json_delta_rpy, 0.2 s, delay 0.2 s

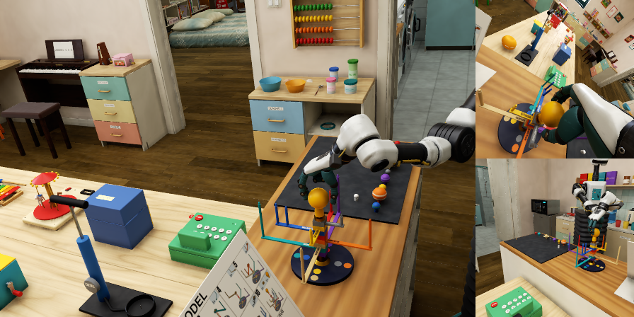R 645 -200 233, 0 0 -100, 53 -85 0, 58, tips 15 10 125, 24 83 126, 6 83 126, -10 42 59, -21 40 54. Base. Camera 1170 645 894, -31 -83 -46, -90 41 -13

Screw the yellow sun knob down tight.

{"arm": {"position": {"x": 0.2, "y": -0.3, "z": 0.3}, "rotation": {"roll": 0.0, "pitch": -0.3, "yaw": 22.3}, "grip": 0.62, "ring": {"ring_x": 0.0, "ring_y": -1.1, "ring_z": 1.6}, "little": {"little_x": -0.3, "little_y": 0.0, "little_z": 1.8}}}
